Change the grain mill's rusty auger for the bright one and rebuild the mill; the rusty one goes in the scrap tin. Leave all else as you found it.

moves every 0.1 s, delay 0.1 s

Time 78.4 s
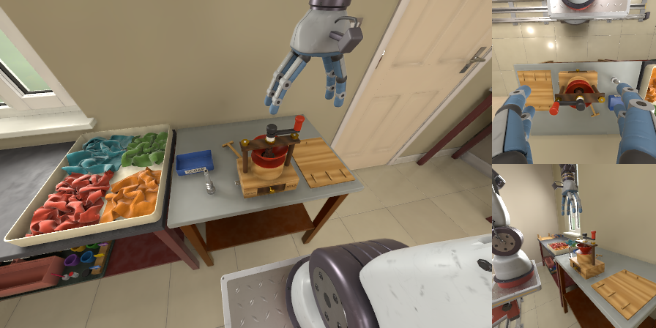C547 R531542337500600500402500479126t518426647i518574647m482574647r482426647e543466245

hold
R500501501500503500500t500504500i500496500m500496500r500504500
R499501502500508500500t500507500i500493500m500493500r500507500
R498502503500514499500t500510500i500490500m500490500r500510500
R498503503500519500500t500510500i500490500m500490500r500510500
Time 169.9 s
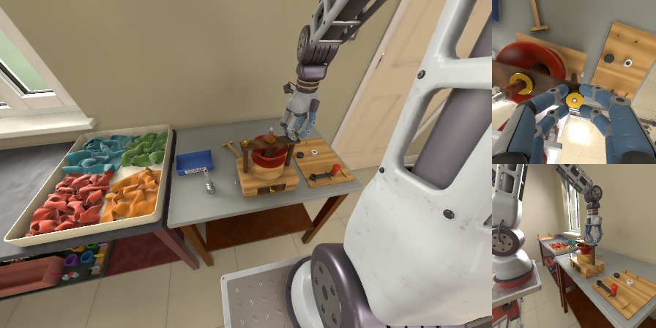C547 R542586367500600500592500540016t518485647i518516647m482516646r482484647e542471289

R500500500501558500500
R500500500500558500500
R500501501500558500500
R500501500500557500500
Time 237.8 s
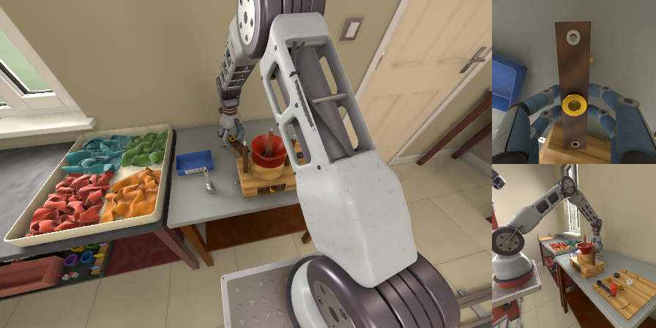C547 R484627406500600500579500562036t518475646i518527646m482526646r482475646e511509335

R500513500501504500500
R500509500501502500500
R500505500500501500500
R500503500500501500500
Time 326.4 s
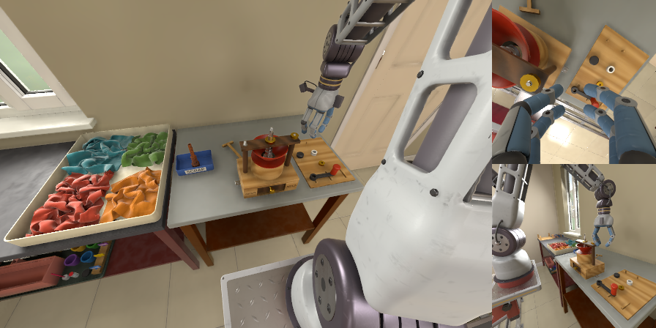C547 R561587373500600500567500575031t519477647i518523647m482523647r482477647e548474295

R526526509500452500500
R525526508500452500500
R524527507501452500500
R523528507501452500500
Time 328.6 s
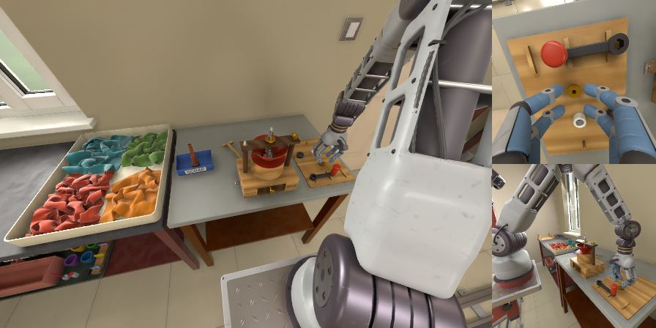C547 R587630382500600500400500493031t519477647i518523647m482523647r482477647e567495325

R500508500t500506500i500495500m500495500r500505500
R500515500t500506500r500505500
R500518500t500506500i500495500m500495500r500505500
R500516500t500506500i500495500m500495500r500505500
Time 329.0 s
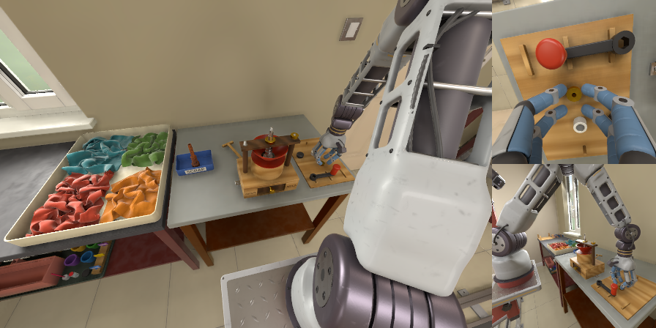C547 R587634382500600500400500493020t519483647i518519647m482518647r482482647e567497327

R500511500t500506500i500495500m500495500r500505500
Rt500506500i500495500m500495500r500505500
R500502500t500506500i500495500m500495500r500505500
Rt500506500i500495500m500495500r500506500
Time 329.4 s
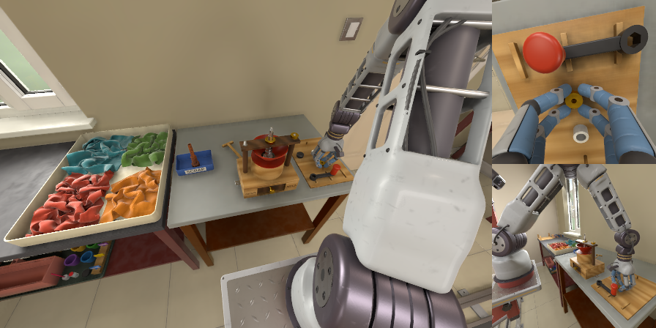C547 R587638382500600500400500493007t519490647i518513647m482513647r482487647e568500329

Rt500505500i500495500m500495500r500506500
Ri500495500m500495500r500506500
Ri500495500m500494500
Rt500505498i500494498m500494498r500506498
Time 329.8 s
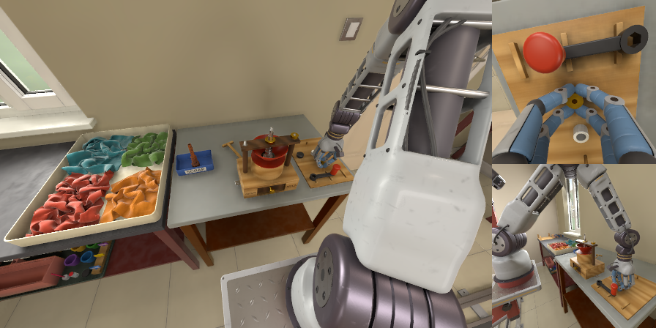C547 R587638382500600500400500493000t519494648i518509647m482508647r482493647e568500329

R500497499t499508496i500489495m500489495r500511495
R500492500t499510495i500486493m500487493r500514493
R500483500500498501500t499510494i500485492m500484491r500517491
R499476500500495501500t500511494i500484491m500483491r500518490
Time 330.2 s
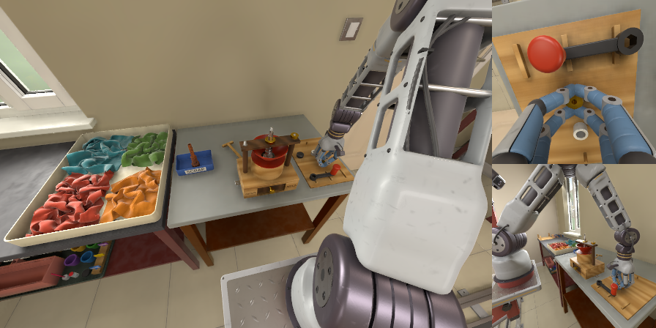C547 R587636382500600500400500493000t519498646i518505646m482505646r482496646e568499329

R496467499500491500500t500511494i500483491m500483491r500518490
R492461498500488500500t499511494
R486455497500485500500
R481453496500483500500
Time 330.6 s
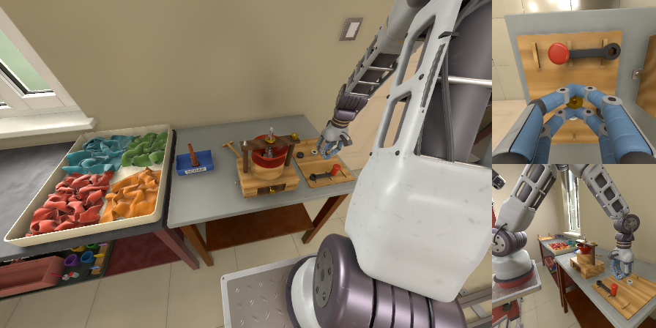C547 R584619381500600500403500476000t520499645i518505645m482503645r482497645e563489319

R475454494500482500500
R471456492499482500500
R467459491499481500500
R465461491500481500500
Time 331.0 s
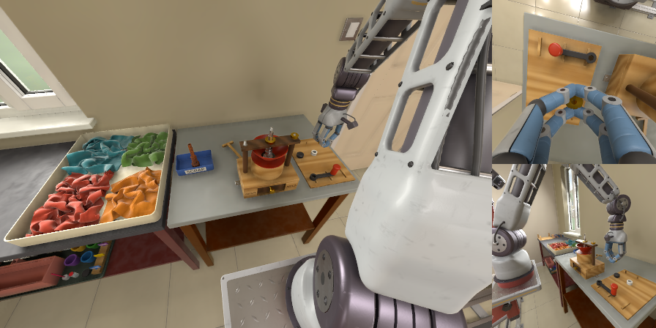C547 R574602378500600500411500454000t520499645i518504645m482503645r482497645e557481309

R462463490500482501500
R460465489500483501500
R458468489499483500500
R457469489499483500500
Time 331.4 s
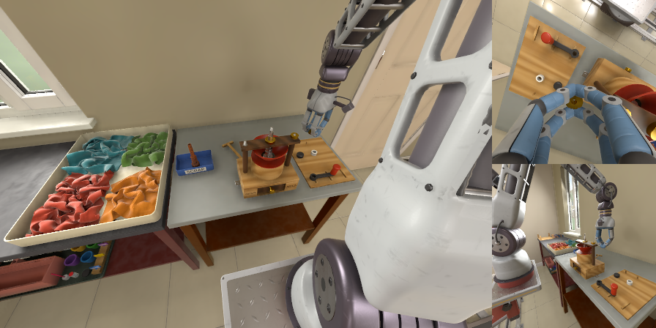C547 R558587374500600501426500433000t520499645i518504645m482503645r482497645e548474297

R456471489500483500500
R456472488500483501500
R454474487500483501500
R453475487499482501500
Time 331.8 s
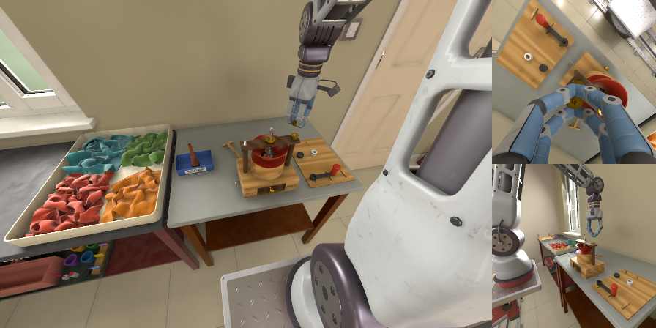C547 R539575369500600500445500416000t520499645i518504645m482503645r482497645e542470286

R452478487500481500500
R452482488500479500500
R451488487500477501500
R452496488499476501500
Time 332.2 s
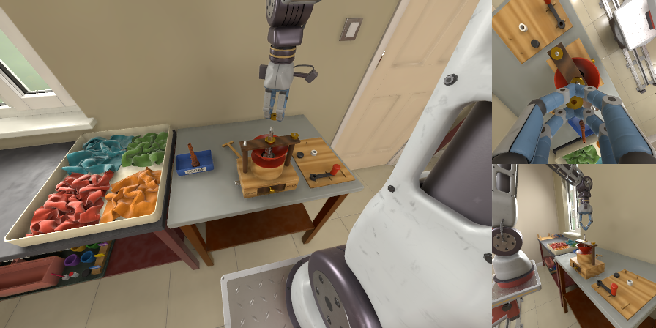C547 R516566363501600501476501403000t520499645i518504645m482503645r482497645e537468278

R458506488499476501500
R466517490500476500500
R476524493500479500500
R484527495500483501500
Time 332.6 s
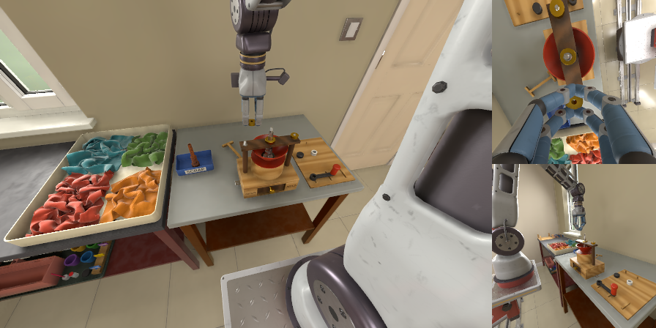C547 R501572359501600500509500400000t520499645i518504645m482503645r482497645e532469280

R491525497500488501500
R495519498500492501500
R498512500500496500500
R500506500500498500500
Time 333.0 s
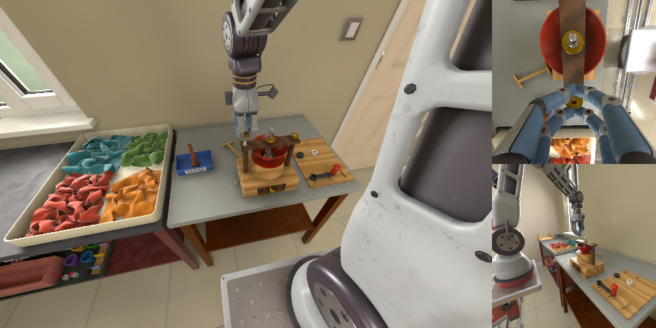C547 R499580358500600500522500402000t520499645i518504645m482503645r482497645e530470283

hold
hold
hold
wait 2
R500502500
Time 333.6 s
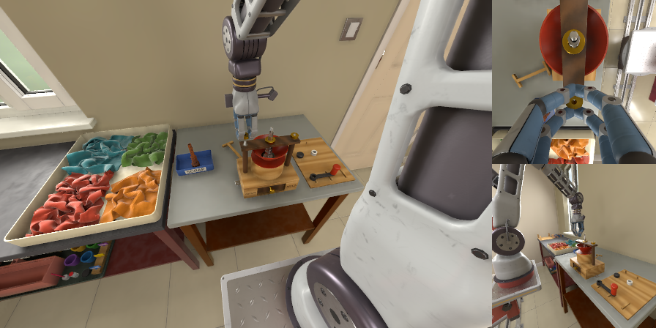C547 R499581358500600500523500403000t520499645i518504645m482503645r482497645e530470283

R500505500
R500507500
R500508500
R500508500
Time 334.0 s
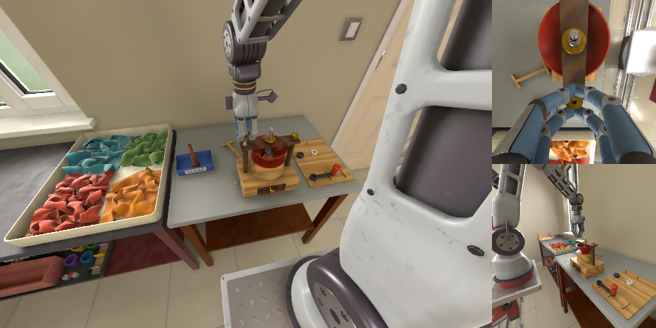C547 R499583358500600500523500403000t520499645i518504645m482503645r482497645e530470284

R500506500
R500503500
hold
hold
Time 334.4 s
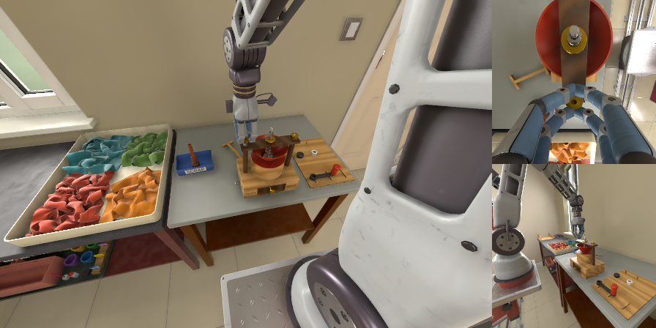C547 R499585358500600500523500403000t520499645i518504645m482503645r482497645e529471286

hold
R500502500
R500503500
R500504500
R500503500500502500500
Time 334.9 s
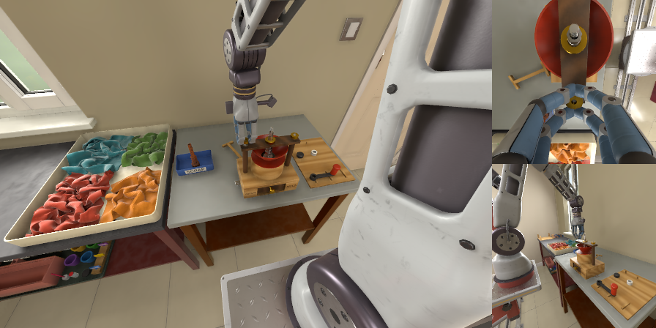C547 R499586358500600500523500403000t520499645i518504645m482503645r482497645e529471286

R500502500500513500500
R500501500500527500500
R500501500500542500500
R500501500500552500500
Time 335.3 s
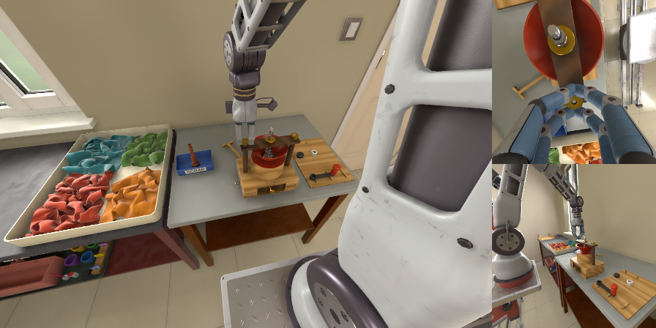C547 R499587358500600500497500400000t520498645i518505645m482503645r482497645e529471287

R500501500500557500500
R500501500500558500500
R500501500500558500500
R500501500500558500500
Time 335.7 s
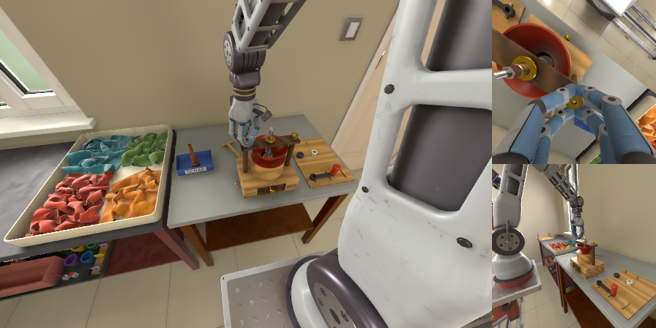C547 R499587358500600500419500442000t520498645i518505645m482503645r482497645e529471287

R500501499500558500500
R500501499501558500500
R500501500501558500500
R500501500500558500500
